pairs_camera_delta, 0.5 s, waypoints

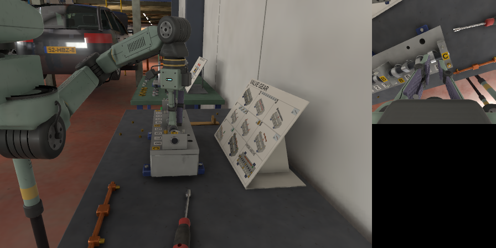R -35 -18 736, -2 95 33, -29 31 -91, 19. Base. Camera 418, 2 -94 -33

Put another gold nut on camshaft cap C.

position x=+0 y=+0 z=+0 rotation rx=+0.2 ry=+0.0 rz=-0.1 | base forward=-11 left=+14 turn_left=+0.0
